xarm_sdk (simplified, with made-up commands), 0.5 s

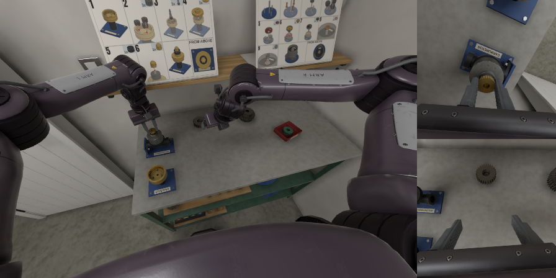R 543 -129 1070, 52 9 -85, 18 -98 0, 88. L 622 152 1012, 0 0 -100, -33 94 0, 28. Base. Head -12 51. Camera 132 -17 1497, 61 -13 -78, -21 -98 0
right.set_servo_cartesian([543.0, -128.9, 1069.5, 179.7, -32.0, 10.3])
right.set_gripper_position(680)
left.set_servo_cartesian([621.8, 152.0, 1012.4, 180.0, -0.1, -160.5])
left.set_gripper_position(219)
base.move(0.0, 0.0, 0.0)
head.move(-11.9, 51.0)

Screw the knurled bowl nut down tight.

right.set_servo_cartesian([543.4, -128.6, 1069.4, 179.8, -32.0, 10.3])
left.set_servo_cartesian([621.8, 151.7, 1011.7, 179.9, -0.2, -183.5])
left.set_gripper_position(126)
base.move(0.0, 0.1, 0.0)
